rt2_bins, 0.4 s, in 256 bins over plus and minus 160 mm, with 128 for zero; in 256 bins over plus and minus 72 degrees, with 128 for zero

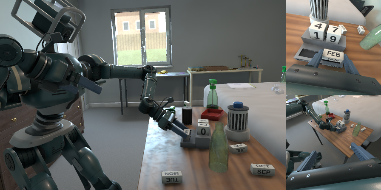R 383 -172 309, 23 81 -55, 97 -21 9, 110. L 554 226 52, 81 17 -56, 21 -98 0, 62. Base. Camera 802 -580 401, -48 85 -20, 88 48 -5

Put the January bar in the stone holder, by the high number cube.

0 128 128 128 128 128 128 0 128 129 119 128 128 128 133 128 128 128
